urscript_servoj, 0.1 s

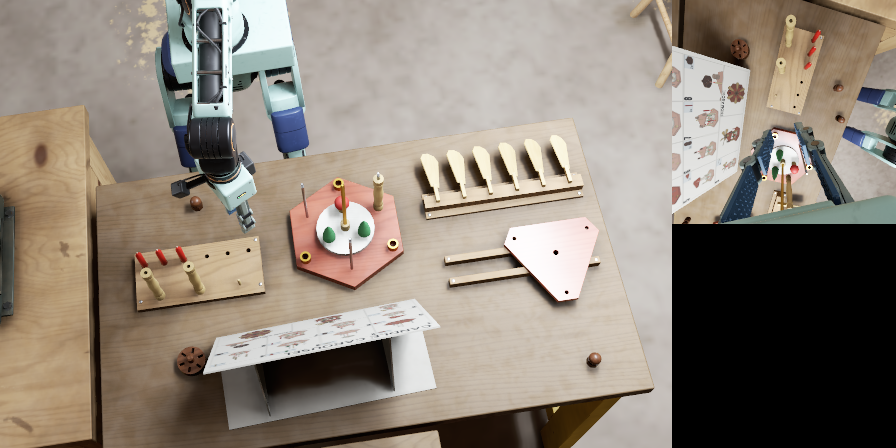R joints -22 25 -29 87 13 71 52, 540 9 263, 0 1 -100, -88 -48 0, 39. Torso joints 394. Base. Camera 1294 134 1747, -43 3 -90, 16 99 -4
servoj([-0.3839, 0.4325, -0.5063, 1.5205, 0.2255, 1.2479, 0.9159])
rq_move(184)
set_torso([0.394])
set_base([0.000, 0.000, 0.0000])

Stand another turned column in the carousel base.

servoj([-0.2657, 0.4976, -0.5261, 1.4402, 0.2627, 1.2756, 0.8651])
